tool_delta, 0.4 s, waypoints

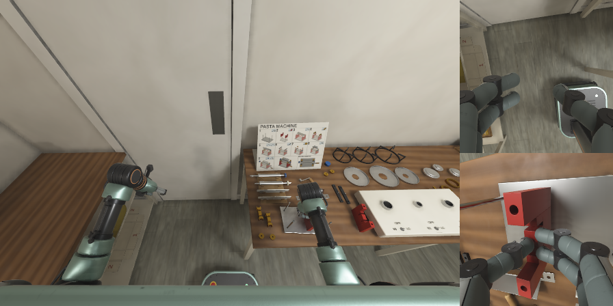R 377 759 268, 35 94 -2, -94 35 4, 1, tips 0 -11 143, 12 7 144, -12 7 144. L -330 647 327, 0 97 24, 99 4 -16, 36, tips 0 27 146, 12 -26 147, -12 -26 147. Base. Head 0 49. Camera 843, 0 76 65, 100 0 0

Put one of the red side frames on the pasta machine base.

R500501502500500500499t500527483i500481490m500481490 L500500500500500500501t500500500i500499500m500499500 B500500500 E500500
